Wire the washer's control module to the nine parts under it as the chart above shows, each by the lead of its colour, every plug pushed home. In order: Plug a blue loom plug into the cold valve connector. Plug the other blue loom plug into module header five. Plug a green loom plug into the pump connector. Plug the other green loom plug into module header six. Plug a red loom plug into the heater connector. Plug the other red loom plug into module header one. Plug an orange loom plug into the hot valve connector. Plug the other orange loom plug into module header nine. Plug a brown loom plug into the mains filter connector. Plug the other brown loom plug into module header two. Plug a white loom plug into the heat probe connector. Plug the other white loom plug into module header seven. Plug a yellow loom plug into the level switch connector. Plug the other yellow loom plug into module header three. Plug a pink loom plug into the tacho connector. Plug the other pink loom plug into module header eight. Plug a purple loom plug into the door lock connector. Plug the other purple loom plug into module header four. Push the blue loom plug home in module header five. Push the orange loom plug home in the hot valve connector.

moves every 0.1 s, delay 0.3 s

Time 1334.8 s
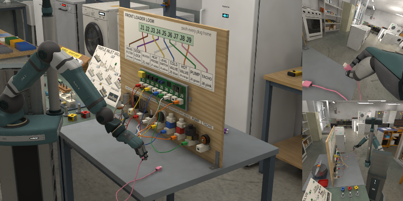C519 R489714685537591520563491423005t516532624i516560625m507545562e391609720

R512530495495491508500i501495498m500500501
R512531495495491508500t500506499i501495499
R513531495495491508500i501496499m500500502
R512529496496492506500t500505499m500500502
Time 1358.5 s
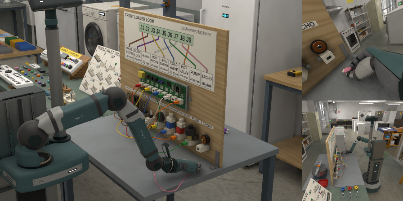C519 R548744722543542580588502452006t515531624i516559626m506544565e461646677

hold
R500501500
Rm500500501
R500501500499500499500
R500501500499499498500
R500501500499499497500
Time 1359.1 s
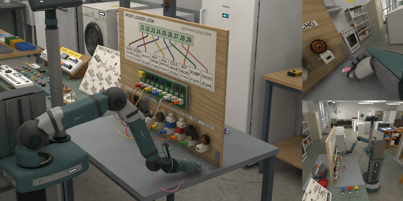C519 R548744722543542580588502452006t516530625i516559626m506544567e461646677

R500501500498499496500
hold
hold
hold
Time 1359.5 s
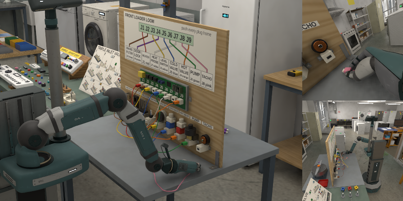C519 R548744722543542580588498453006t516530624i516559626m506544567e462647677

R500501500501500502500
R500501500501501502500
hold
R500501500500500501500
hold
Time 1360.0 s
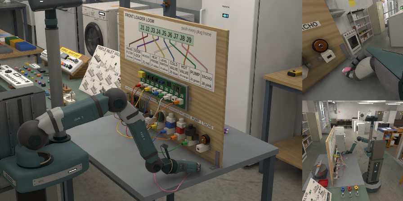C519 R548744722544542580588497453006t516530624i516559626m506544567e462647677

hold
R497495497t499509498i502491497m500500501
R494489493500501500500t499514496i502486495m500500499
R489481489t501517495i503483494m500501498
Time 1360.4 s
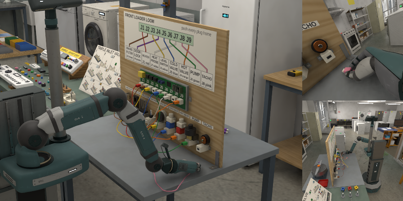C519 R548744722543542580588499453006t516530624i516559626m506544567e462647677

R483476486501501499500m500500497
R479474485501501499500t502517495m500500497
R477475486501501499500m500501497
R477477487502501500500
